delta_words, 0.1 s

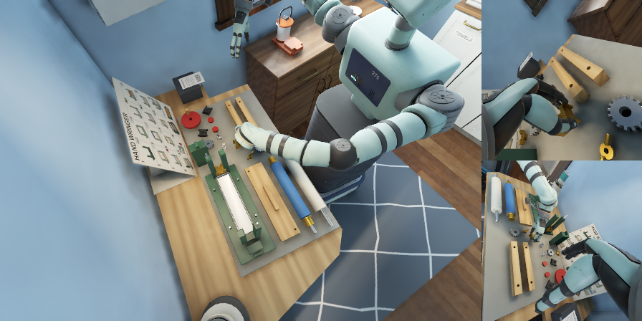R -29 560 761, 0 100 0, -43 0 -90, 81, tips 13 -10 103, 18 89 104, 3 90 105. L -40 807 508, -1 100 0, 41 1 -91, 28, tips 13 -19 105, 19 -59 105, 4 -60 106. Base. Camera 875, -5 89 45, 100 6 0

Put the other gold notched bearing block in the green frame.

R right 0t500500500i500500500m500500500 L left 1 up 11 tipaway 0 close 15t502473491i499517495m500511496 B500500500
